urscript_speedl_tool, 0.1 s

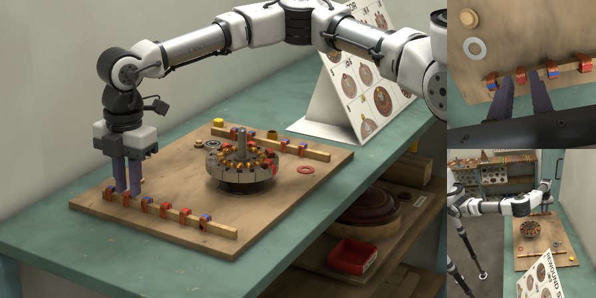R -175 603 1215, 1 100 0, 85 0 -53, 22. Base. Camera 656, 0 40 92, 100 0 0

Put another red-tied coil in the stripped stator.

speedl(in_tool([0.000, 0.000, 0.000, 0.00, 0.00, 0.00]), a=5)
rq_move(255)
set_base([0.000, 0.000, 0.00])
